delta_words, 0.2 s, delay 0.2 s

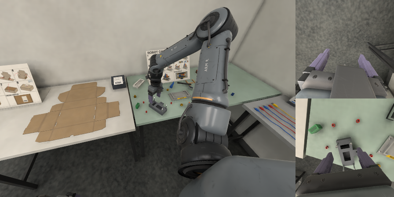R 50 554 580, 0 100 0, 69 0 73, 75. L -321 672 1, 0 100 0, 10 0 99, 94. Base. Head -84 44. Camera 1447, 0 69 72, 100 0 0

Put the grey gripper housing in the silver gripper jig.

R left 1 down 8 tipaway 0 L right 0 B500500500
